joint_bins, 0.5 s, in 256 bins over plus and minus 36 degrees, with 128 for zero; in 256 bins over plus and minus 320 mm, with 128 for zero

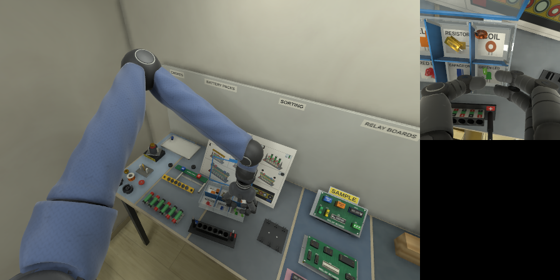R joints 119 43 95 121 58 5 -99, 86 -808 42, 1 1 -100, -91 -42 -1, 14, tips 0 -19 159, 15 17 160, -15 18 160. Torso joints 661. Base. Camera -146 -382 845, 53 -54 -65, -71 -70 1

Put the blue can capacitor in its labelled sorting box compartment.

130 87 117 166 130 87 82 24 128 128 128 128 128 128 128 128 128 128 128 128 128
